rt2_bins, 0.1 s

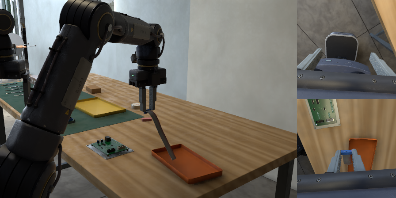R 479 -443 166, 0 0 -100, 58 -82 0, 24. L 375 -44 203, 0 0 -100, 0 -100 0, 110. Camera -492 -456 449, 97 1 -26, 1 -100 1

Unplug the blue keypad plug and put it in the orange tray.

0 127 113 120 128 127 125 255 128 128 128 128 128 128 0
